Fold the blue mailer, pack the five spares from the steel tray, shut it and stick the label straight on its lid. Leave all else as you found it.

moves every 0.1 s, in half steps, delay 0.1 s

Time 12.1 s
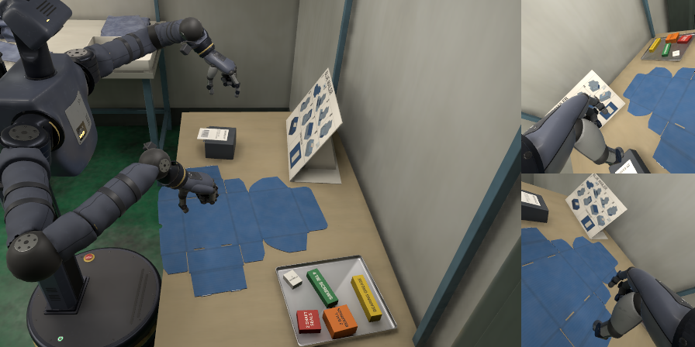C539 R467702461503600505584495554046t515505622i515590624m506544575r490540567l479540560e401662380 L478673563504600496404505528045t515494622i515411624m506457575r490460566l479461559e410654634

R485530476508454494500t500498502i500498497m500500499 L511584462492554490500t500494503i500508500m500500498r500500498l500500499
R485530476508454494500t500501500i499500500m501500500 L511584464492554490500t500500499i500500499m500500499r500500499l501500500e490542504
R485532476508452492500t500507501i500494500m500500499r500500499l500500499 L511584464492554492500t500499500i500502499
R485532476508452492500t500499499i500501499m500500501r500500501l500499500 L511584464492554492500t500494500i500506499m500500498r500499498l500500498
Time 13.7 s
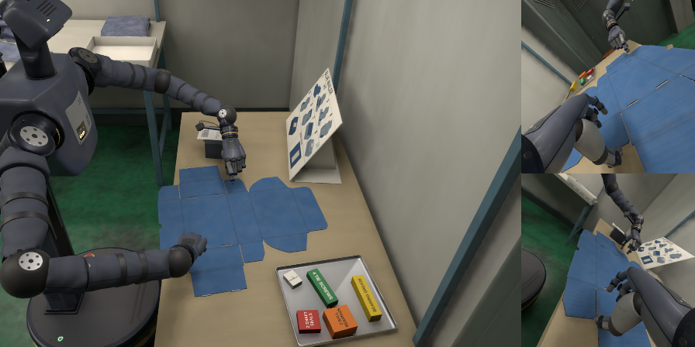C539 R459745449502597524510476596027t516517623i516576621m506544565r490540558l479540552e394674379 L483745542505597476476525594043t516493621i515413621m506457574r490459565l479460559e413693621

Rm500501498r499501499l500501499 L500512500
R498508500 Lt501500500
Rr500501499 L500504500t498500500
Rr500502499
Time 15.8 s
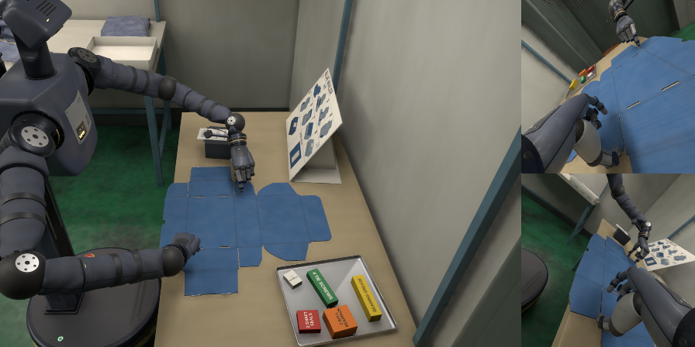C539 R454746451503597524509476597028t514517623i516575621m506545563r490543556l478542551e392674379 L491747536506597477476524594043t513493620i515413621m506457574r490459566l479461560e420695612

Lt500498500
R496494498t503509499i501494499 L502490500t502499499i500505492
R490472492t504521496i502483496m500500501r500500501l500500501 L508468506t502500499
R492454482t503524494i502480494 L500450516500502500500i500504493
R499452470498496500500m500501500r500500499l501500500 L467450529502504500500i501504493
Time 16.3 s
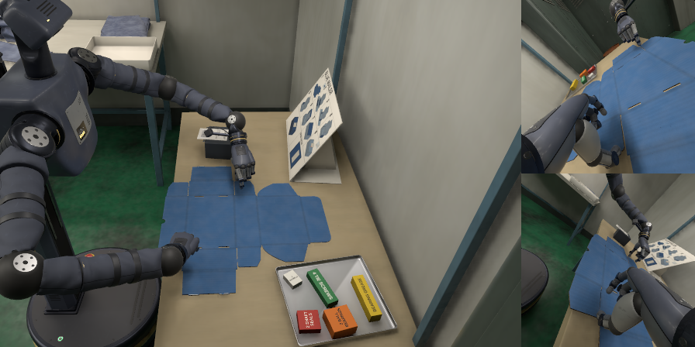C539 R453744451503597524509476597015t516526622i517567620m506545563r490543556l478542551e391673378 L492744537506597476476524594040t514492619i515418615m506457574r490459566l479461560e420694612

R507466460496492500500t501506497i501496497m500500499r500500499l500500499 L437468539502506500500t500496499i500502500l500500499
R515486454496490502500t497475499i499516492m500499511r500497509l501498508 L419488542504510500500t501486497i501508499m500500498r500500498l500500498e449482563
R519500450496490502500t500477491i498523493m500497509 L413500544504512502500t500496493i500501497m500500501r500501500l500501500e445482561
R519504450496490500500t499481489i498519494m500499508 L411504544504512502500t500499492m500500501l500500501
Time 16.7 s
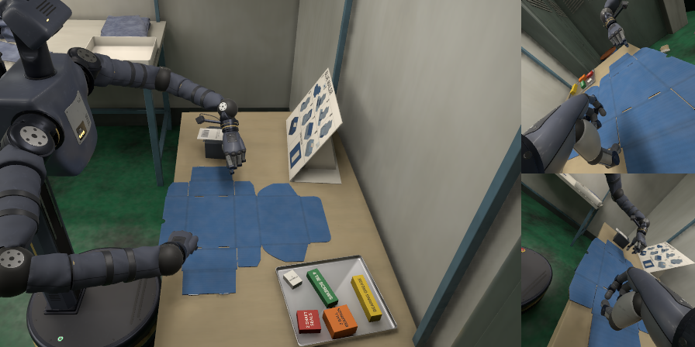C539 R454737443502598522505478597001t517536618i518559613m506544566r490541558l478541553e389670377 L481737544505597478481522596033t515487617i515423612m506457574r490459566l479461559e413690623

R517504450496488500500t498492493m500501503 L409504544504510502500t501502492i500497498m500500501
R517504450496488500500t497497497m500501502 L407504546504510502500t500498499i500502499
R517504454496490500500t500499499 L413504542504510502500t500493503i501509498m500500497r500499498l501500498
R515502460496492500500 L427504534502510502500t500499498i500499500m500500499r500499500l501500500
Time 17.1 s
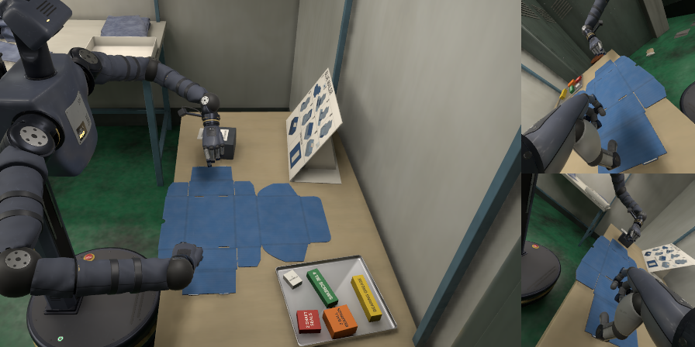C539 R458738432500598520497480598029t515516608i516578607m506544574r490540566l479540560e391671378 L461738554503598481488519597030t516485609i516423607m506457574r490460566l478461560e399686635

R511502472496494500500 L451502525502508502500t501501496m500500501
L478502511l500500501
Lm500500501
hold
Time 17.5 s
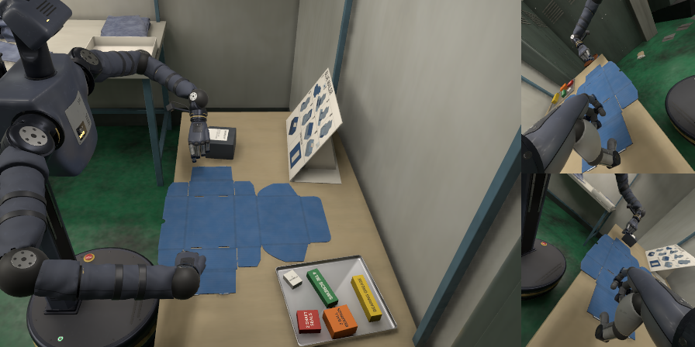C539 R460738426499598518492482598029t516516607i516578607m506544574r490540566l479540560e393672378 L450738559502598483493517598029t516484607i516423607m506457574r491459566l479461560e391683640

L500500500
R498510502 L498510504
R494530508 L496530508
R490548514 L494548512
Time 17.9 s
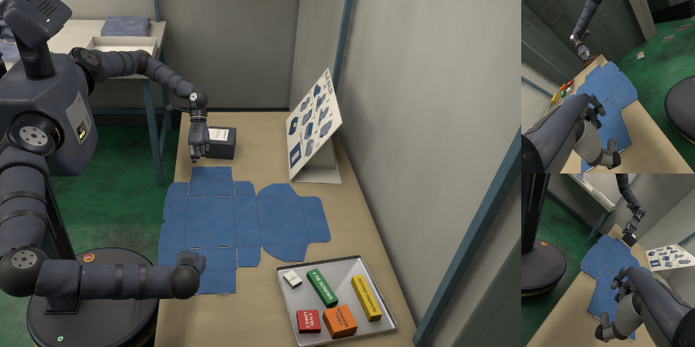C539 R460739426499598517493483598029t516516607i516578607m506544574r490540566l479540560e393672379 L450739559501598483493517598029t516484607i516422607m506457574r490459566l479461560e391683640

R490554516e508512506 L494554512e496510498
R492548514 L496548510
R498532508500502500500 L498532504
R498522502 L498522502
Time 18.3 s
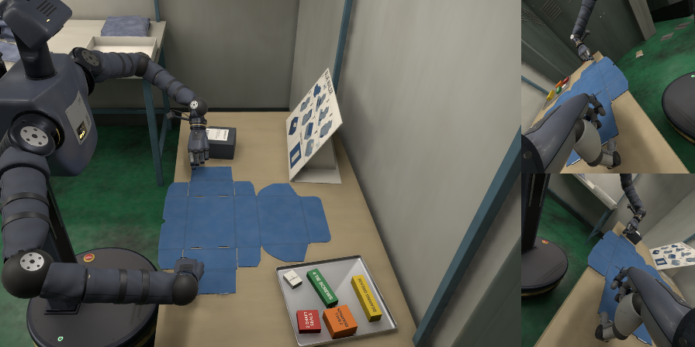C539 R458749429499598517492483598029t516516607i516578607m506544574r490540566l479540560e395675380 L449749562501598483493517598029t516484607i516422607m506457574r490459566l479461560e389685640

R500516500 L500516500
R498516500 L500514500
Rt500499500
hold
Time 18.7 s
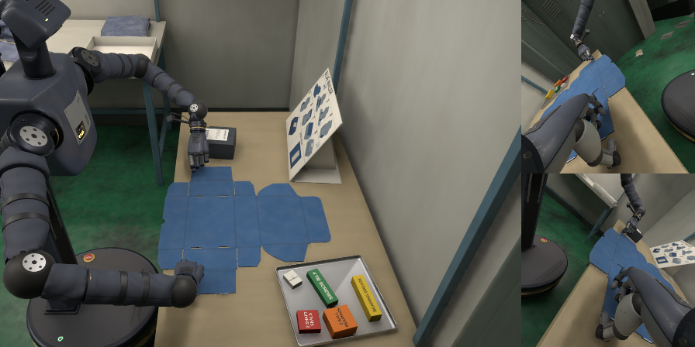C539 R458752429500599517494483598028t516517607i516578607m506544574r490540566l479540560e395676380 L449752562502599483493517598029t516483607i516422607m506457574r490459566l479461560e390687639

Rt500498500
hold
R500512504t500497501 L502512496t500502501
R500510510 L502508490
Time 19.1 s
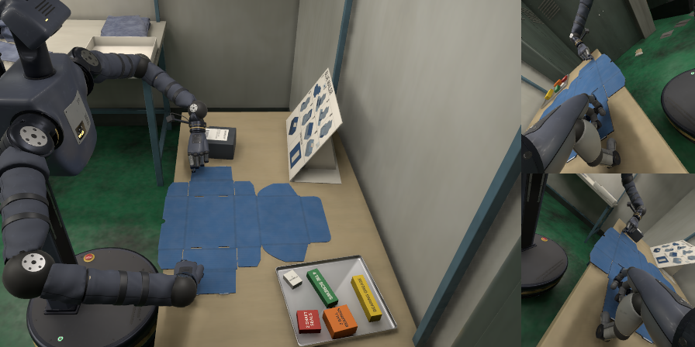C539 R458752429500599516494484598028t515517606i516578607m506544574r490540566l479540560e395676380 L449752562502599484493516598028t516483606i516422607m506457574r490459566l479461560e390686639

R500508516 L502506486t500502501
R500506516t501499500 L502504484
R498504514 L500504488
R498502508 L500502492
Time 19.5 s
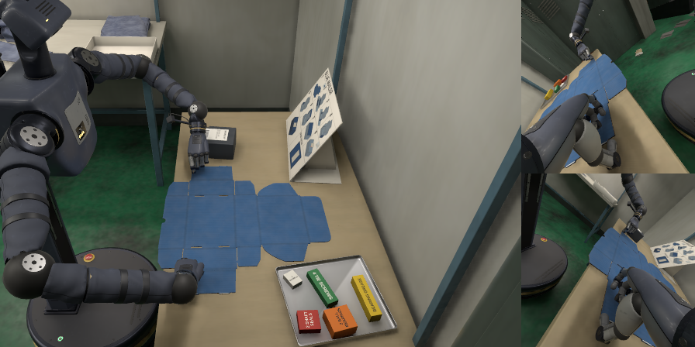C539 R458751431500599516494484598031t516515607i516578607m506544574r490540566l479540560e395676380 L449751560502599484493516598030t516485607i516422607m506457574r490459566l479461560e390687639

R498496504t501501500 L500496496
R500486504 L500486496
R500474506 L500474494t500499499
R500464510 L500462490t500498499
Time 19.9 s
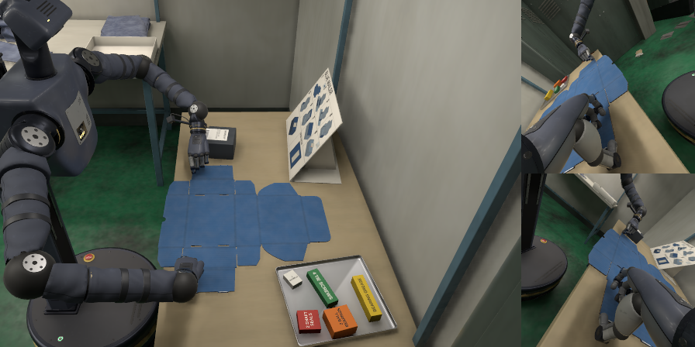C539 R458750432499599517494483598031t517514608i516578607m506544574r490540566l479540560e395675380 L449750559501599483493517598032t516486608i516422607m506457574r490459566l479461560e391686639

R498456520t499502499 L500456482
R497450530t499503498 L501450470t500496498
R497452542t498505498 L501450458t499496498
R495458554t498505498 L503456448t499495498
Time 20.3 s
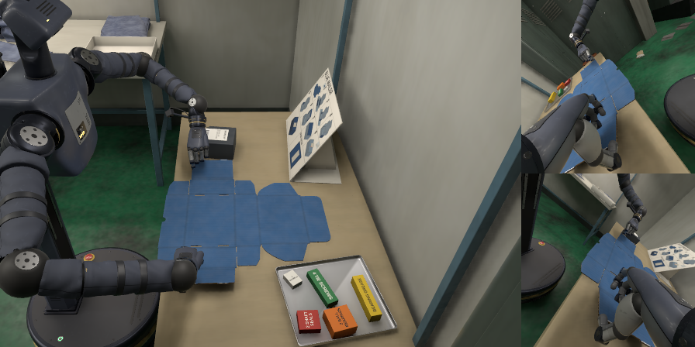C539 R458742434499599517494483598033t517513608i516578607m506544574r490540566l479540560e393673379 L449742557501599483493517598032t517487608i516422607m506457574r490459566l479461560e392684639

R495468564t498505498 L503468438t499495498
R496482570 L504482432t499496498e543508475
R499496548t499503499 L503494452t499498499
R502506498t499501499 L502504502
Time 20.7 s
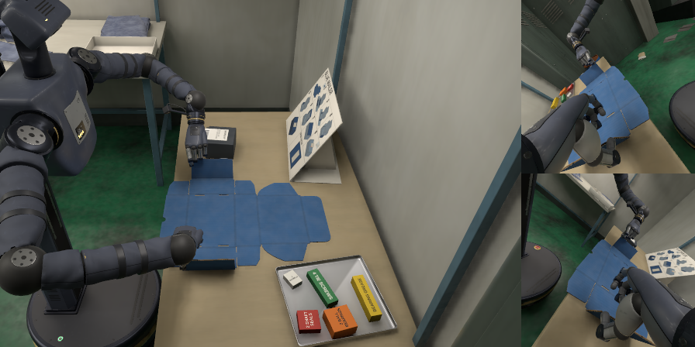C539 R457733446500599517494483598027t516518606i516578607m506544574r490540566l479540560e395672379 L450733545502599483493517598027t516481606i516422607m506457574r490459566l479461560e398684636

R507512454502502500500t499499500 L501512546t500502500
R516520432502506500500t499498500 L506518570498494500500
R537518441500510500500t501497501e508498502 L529516565500490500500t500503501
R573506472500514500500 L569506540500484500500
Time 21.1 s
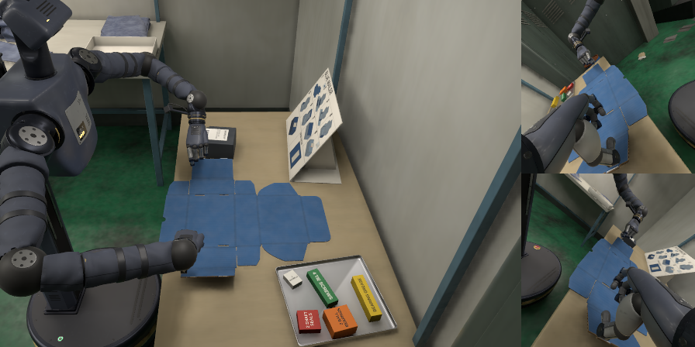C539 R458735440499598517495483598027t515519606i516578607m506544574r490540566l479540560e393672378 L451735552502598483491517598027t516481606i516422607m506457574r490459566l479461560e395683638

R604496502500518500500t501498501 L604498512500482500500
R620496517500520500500 L622496499500480500500e565512459
R622496523500522500500 L622496493500478500500e569508454
R617498529498524500500 L618498489500476500500e567510448
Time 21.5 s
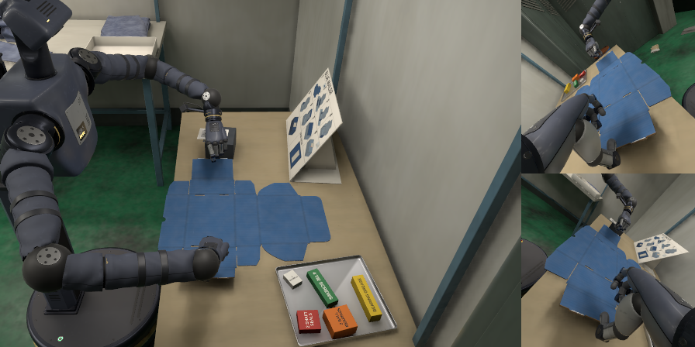C539 R478735437501598518508482598029t516516607i516578607m506544574r490540566l479540560e405675384 L470735556503598483479518596029t516484607i516422607m506457574r490459566l479461560e402685634

R599512538498530498500 L603514478502470498500e557512449
R571540554498538498500 L577540458502462498500e541518455
R541554557500538498500 L547552447500462498500e527520465
R521544548500530498500 L527544455500470498500
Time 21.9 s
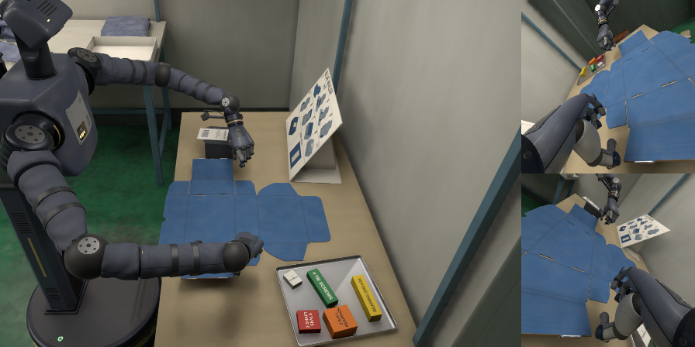C539 R499739445504599517529483594029t516516607i516578607m506544574r490540566l479540560e418679395 L492739552506599484459517589029t516484607i516422607m506457574r490459566l479461560e414688623

R511528532500520498500 L515528470500480498500
R504512516500510498500 L506514486500490498500
hold
R500500500
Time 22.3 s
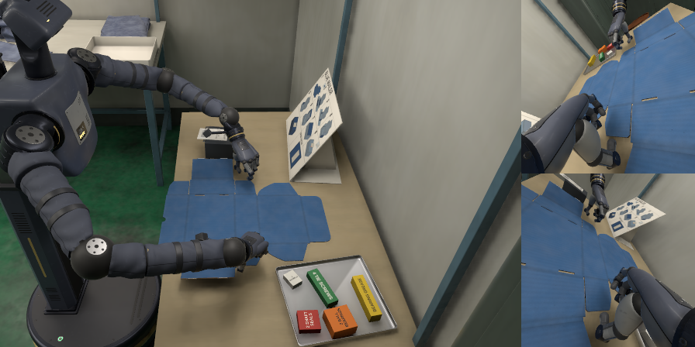C539 R502746453507598516543483589029t516516607i516578607m506544574r490540566l479540560e419682397 L496745545509598485445517582029t516484607i516422607m506457574r490459566l479461560e417691619

hold
hold
hold
L498502502
hold
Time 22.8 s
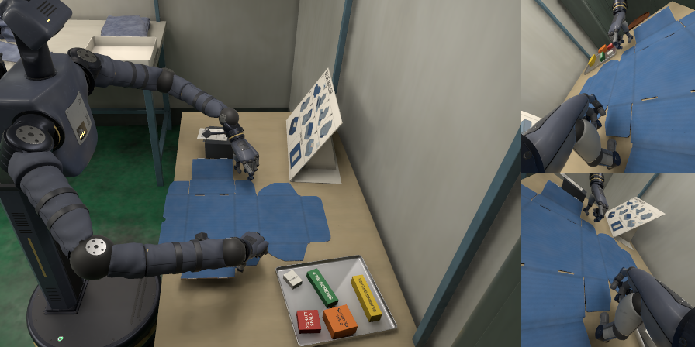C539 R502746453508598516543482588029t516516607i516578607m506544574r490540566l479540560e419682397 L496746545510598485445518582029t516484607i516422607m506457574r490459566l479461560e417691619

hold
hold
R496520504500502500500 L504518502
R494538510 L506536504500502500500
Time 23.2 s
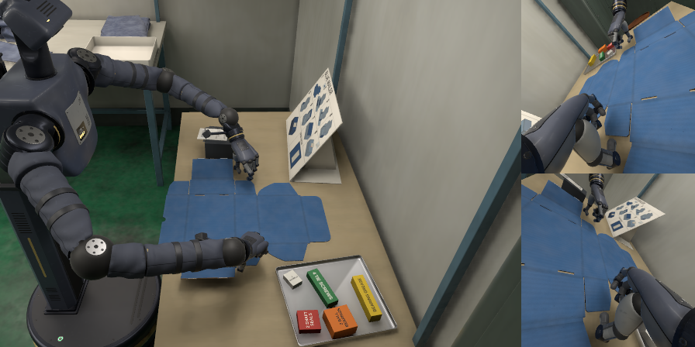C539 R502746453508598516543482588029t516516607i516578607m506544574r490540566l479540560e419682397 L496746545510598485445518582029t516484607i516422607m506457574r490459566l479461560e417691619

R496536514500502500500 L504536498
R500518514 L502520490
R498508516 L500508486
R498506518 L498506484
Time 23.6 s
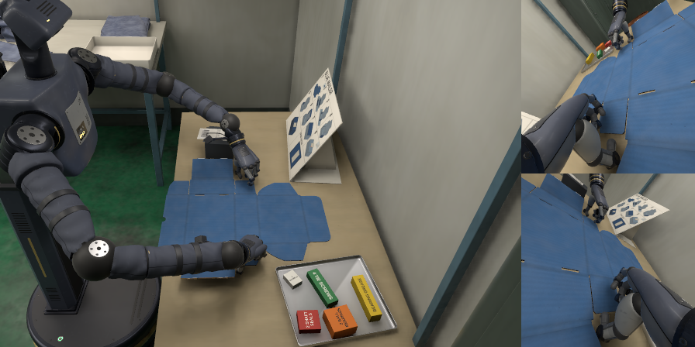C539 R501751455508598516545482588029t515516607i516578607m506544574r490540566l479540560e419685398 L497751544510598485446518582029t515484607i516422607m506457574r490459566l479461560e417694617

R500504514 L500504488t501501500
R500502510 L500500492t502500500
R500490508 L500490492
R498478510e502482494 L500476492t503499500
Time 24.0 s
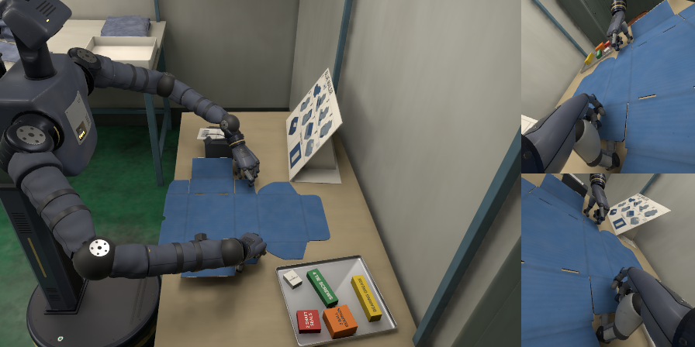C539 R501751457508599515545483588030t515515607i516578607m506544574r490540566l479540560e420685399 L497751543509599486446517582031t514485607i516422607m506457574r490459566l479461560e418694616

R498460516 L500458484
R497448526500502500500 L499448474t503498499
R497444542500508500500t503503498 L501444460500494500500
R499448556502514502500 L503448444500484500500t504497498
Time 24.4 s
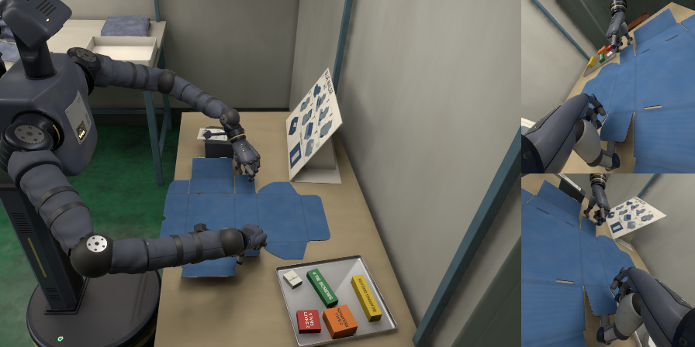C539 R501743459509599514546483587031t513514608i516578607m506544574r490540566l479540560e420681397 L497743541510598486446517582031t514486608i516422607m506457574r490459566l479461560e419691617

R500462570502526502500 L506462430498474502500
R500484574500536502500t504502498 L508482426498466502500t505497499
R500506570500538500500t503501499 L510504432500460502500
R503520562502540500500e518510520 L509518440500458500500t504502500
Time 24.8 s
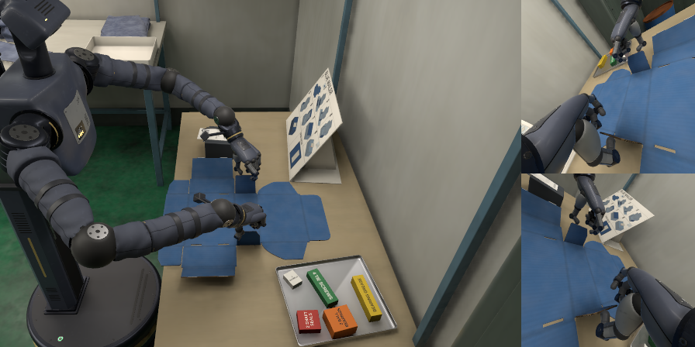C539 R501734472511599512563484576026t517519606i516578607m506544574r490540566l479540560e423673397 L498734528512599488430517570026t516480606i516422607m506457574r490459566l479461560e424687612

R503532552502540500500t501497501e509544524 L509532448500458498500t502504501
R503548542502536498500t500496501e505566530 L507548456500464498500t500505501
R503554532502526498500t499497500e503560530 L505554466500472498500e501538454
R500566518500514498500t499497500e499550526 L500566482t499502500
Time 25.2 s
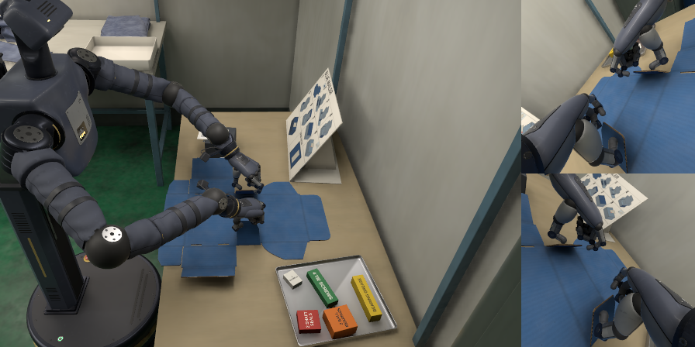C539 R502741482514599510580483557028t518517606i516578607m506544574r490540566l479540560e426679402 L500741518514599492414517548029t519483607i516422607m506457574r490459566l479461560e426695602

R500562508t499498500e498534518 L500560494500494498500t498502500
R498538502t499498500 L500536498
Rt499499500 Lt498501500
Rt499498500
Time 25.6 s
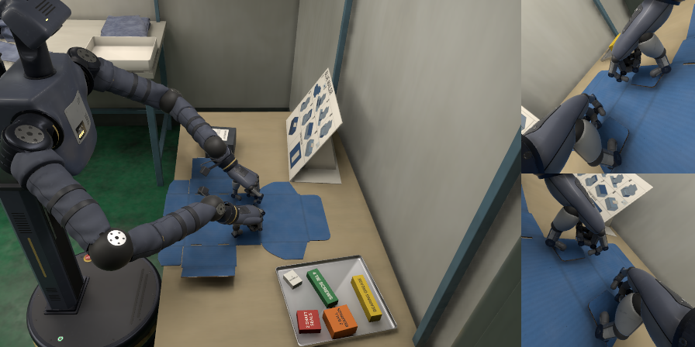C539 R502749484515598510582482554029t516517607i516578607m506544574r490540566l479540560e426686406 L500749516516598492412518544030t517484607i516422607m506457574r490459566l479461560e425700597

Lt499501500
Rt499497500
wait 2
R502482492 L502482508
R502452484t500496500 L502452516500502500500
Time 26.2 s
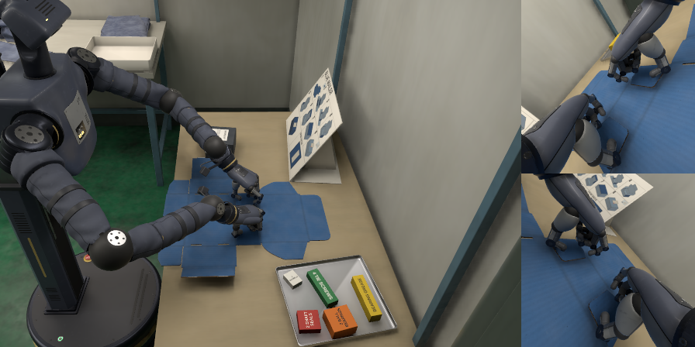C539 R502749484514599509582483554029t516516607i516578607m506544574r490540566l479540560e426686406 L500749516515599493412517544029t516484607i516422607m506457574r490459566l479461560e426700597

R501418470502492498500t500498500 L497416530498510498500
R487406454500482500500t500499500 L483404544498518500500
R465416439500474500500t501501499 L459418559500526500500t500499500
R440442431500470500500t501502499 L432444564500530500500
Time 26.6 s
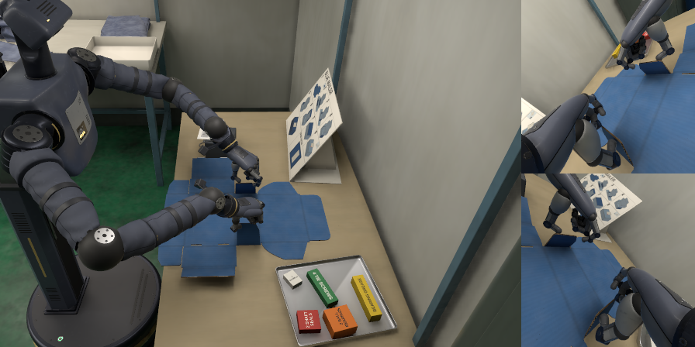C539 R500733476514598510577483561031t515514607i516578607m506544574r490540566l479540560e423677399 L498733523515598491416518552030t516485607i516422607m506457574r490459566l479461560e426693605

R413476436500468500500 L407476554500534500500e446464591
R393498450500466502500 L389496537500536502500
R385510457500464502500 L381508531500536502500
R385510457502464502500 L379512531500536502500
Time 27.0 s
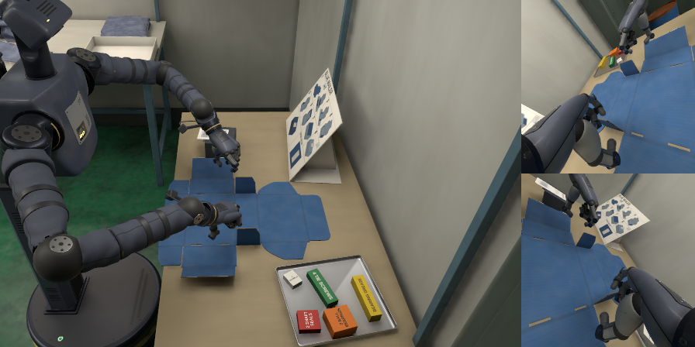C539 R481729464511598513561483577029t516516607i516578607m506544574r490540566l479540560e409669385 L478728533513598488431518570029t515484607i516422607m506457574r490459566l479461560e415686623

R385514457502464502500 L381514531500534502500
R387524459500464502500 L383522529500534502500
R401546464500468502500 L395546524500532502500
R417566470500474502500 L414568520500526502500
